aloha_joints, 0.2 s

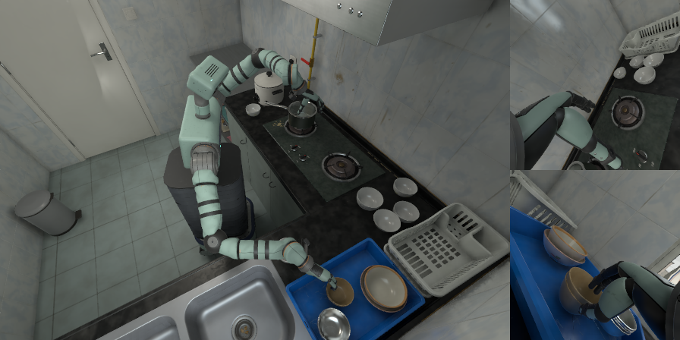R joints 7 63 7 84 31 -51 70, 512 -658 78, 36 -23 -90, 66 -62 42, 28, tips 13 18 104, 18 59 106, 4 59 105. L joints 128 38 -79 83 119 -104 105, 530 -25 402, 0 0 -100, -100 0 0, 81, tips 13 10 103, 18 -89 104, 3 -90 105. Torso joints 225. Base. Camera 270 -892 1061, 0 64 -77, 100 -5 -5
[2.234, 0.666, -1.383, 1.442, 2.076, -1.811, 1.841, 1.00, 0.013, 0.010, 0.103, 0.018, -0.089, 0.104, 0.003, -0.090, 0.105, 0.128, 1.097, 0.118, 1.469, 0.543, -0.887, 1.230, 0.35, 0.013, 0.018, 0.104, 0.018, 0.059, 0.106, 0.004, 0.059, 0.105, 0.225, 0.000, 0.000, 0.000]

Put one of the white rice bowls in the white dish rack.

[2.233, 0.666, -1.383, 1.443, 2.076, -1.811, 1.841, 1.00, 0.013, 0.010, 0.103, 0.018, -0.089, 0.104, 0.003, -0.090, 0.105, 0.062, 1.102, 0.172, 1.597, 0.561, -0.996, 1.299, 0.36, 0.013, 0.018, 0.104, 0.018, 0.059, 0.105, 0.004, 0.059, 0.105, 0.225, 0.000, 0.000, 0.000]
